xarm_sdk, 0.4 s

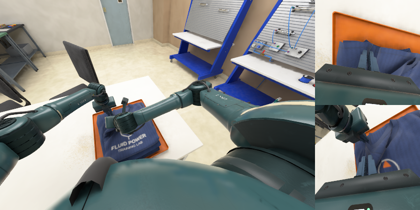R 481 24 140, 71 25 -66, 1 -94 -34, 6. L 613 58 62, 12 1 -99, 1 -100 0, 7. Base. Camera 102 -34 581, 62 -30 -72, -43 -90 0
right.set_servo_cartesian([480.9, 23.8, 140.2, -152.4, -42.1, -18.9])
right.set_gripper_position(47)
left.set_servo_cartesian([613.1, 58.1, 61.5, -179.8, -7.1, 0.8])
left.set_gripper_position(50)
base.move(0.0, 0.0, 0.0)

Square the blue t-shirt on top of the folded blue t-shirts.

right.set_servo_cartesian([480.9, 23.8, 140.3, -152.3, -42.1, -19.0])
right.set_gripper_position(44)
left.set_servo_cartesian([613.0, 55.4, 70.1, -180.0, -7.1, 0.8])
left.set_gripper_position(57)
